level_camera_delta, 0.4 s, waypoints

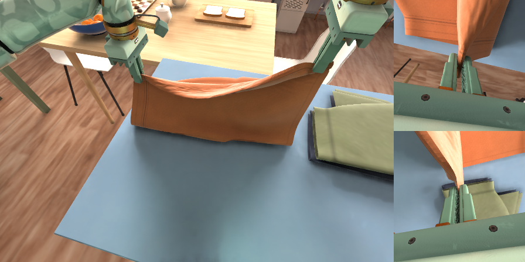R 250 234 329, 2 100 3, 26 -3 97, 3. L -159 336 419, 1 100 3, -25 3 -97, 9. Base. Head 0 55. Camera 474, 0 82 57, 100 0 0

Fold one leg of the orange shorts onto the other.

R510530534504498499497 L504514515503500500498
